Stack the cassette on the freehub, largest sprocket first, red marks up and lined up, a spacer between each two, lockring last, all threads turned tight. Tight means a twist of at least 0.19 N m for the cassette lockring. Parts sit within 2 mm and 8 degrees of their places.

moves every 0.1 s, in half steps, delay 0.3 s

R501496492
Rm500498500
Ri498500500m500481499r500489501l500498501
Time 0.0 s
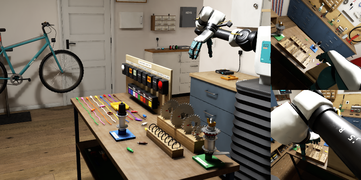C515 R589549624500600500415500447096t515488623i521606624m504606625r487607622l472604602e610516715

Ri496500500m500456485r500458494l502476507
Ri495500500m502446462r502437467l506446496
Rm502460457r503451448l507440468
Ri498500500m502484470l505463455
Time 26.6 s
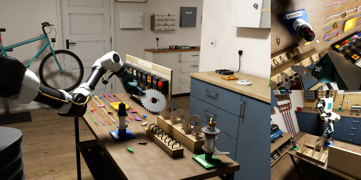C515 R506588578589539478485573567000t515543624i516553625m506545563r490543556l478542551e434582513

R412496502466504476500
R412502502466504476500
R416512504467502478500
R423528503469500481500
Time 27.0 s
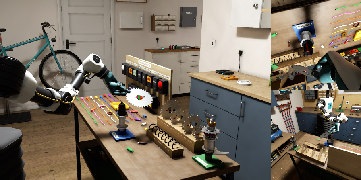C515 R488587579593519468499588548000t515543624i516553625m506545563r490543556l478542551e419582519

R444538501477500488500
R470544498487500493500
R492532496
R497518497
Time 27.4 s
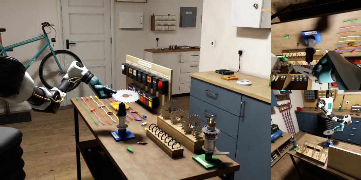C515 R474588580594500465511595529000t515543624i516553625m506545563r490543556l478542551e408581520

hold
hold
hold
R500494497 B500500501
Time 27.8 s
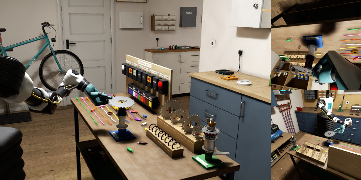C515 R469596580594493465515597521000t515543624i516553625m506545563r490543556l478542551e406582520

R508494491502502499500 B500500504
R515496483502504499500 B500500508
R522496477500506500500t506533483 B500500513
R529496472499506498500 B500500516
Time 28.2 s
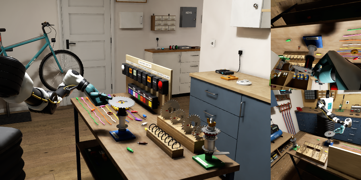C515 R468597581594493465515597521000t515543624i516553625m506545563r490543556l478542551e406582520

R533496468499508498500 B500500519
R535496464499510498500 B500500520
R536494466500510500500 B500500521
R536494466502508499500 B500500521
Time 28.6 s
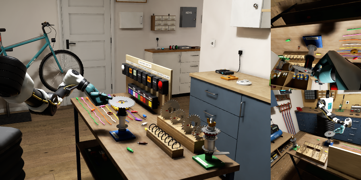C515 R469596581594493465515596522000t515542624i516553625m506545563r490543556l478542551e406584520

R532496466502508499500 B500500519
R527496470499508498500 B500500516
R522496477499506498500 B500500513
R517496483 B500500510
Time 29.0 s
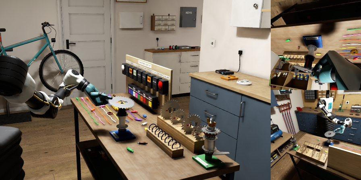C515 R469596581594493466515596522000t515542625i517552625m506545563r490543556l478542551e407587521

R507496489500502500500
R501494494
hold
hold
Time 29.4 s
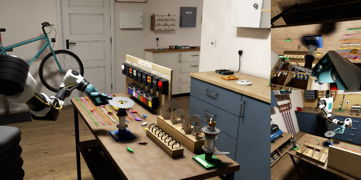C515 R469597581594493466515596522000t515542625i517552625m506545563r490543556l478542551e407590521

hold
R497496497496500495500
R497498497494500492500
R499500498490500490500t507534482i507470482
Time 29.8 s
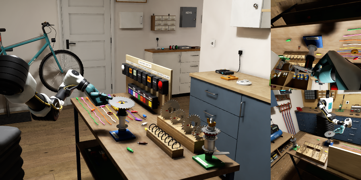C515 R469597580594493465515597521000t515542625i517552625m506545563r490543556l478542551e408590521

R499500498490502490500
R499500498488502489500
R499500496490502488500
R499500496491500489500
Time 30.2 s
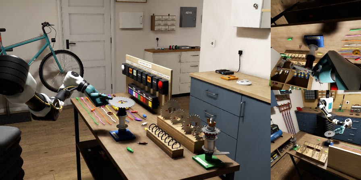C515 R469597580593490465518597519000t515542625i517552625m506545563r490543556l478542551e407590521

R499498496491500492500
hold
hold
hold
